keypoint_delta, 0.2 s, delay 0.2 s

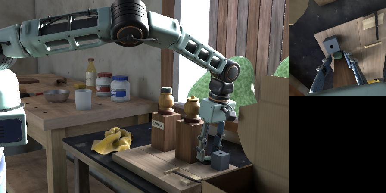R 209 392 1088, -10 98 17, -84 1 -54, 50. Base. Camera 1260, 0 19 98, 100 -1 0

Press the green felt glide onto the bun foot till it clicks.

R499515502 B500500500
